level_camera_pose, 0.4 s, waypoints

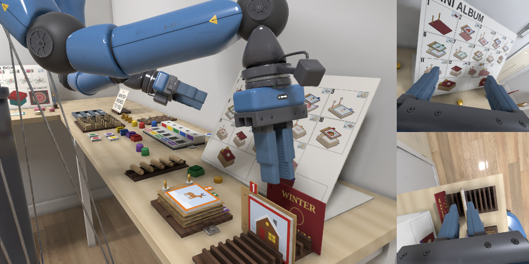R 112 169 393, 11 98 -18, -86 0 -51, 19. L 1 122 771, 92 39 -6, 8 -34 -94, 88. Base. Camera 317, 0 26 97, 100 2 0
R528542348511598482414500449019 L500530443592539494508466406088 B500500500

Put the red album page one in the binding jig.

R530556346 L500530443592539494509465407088
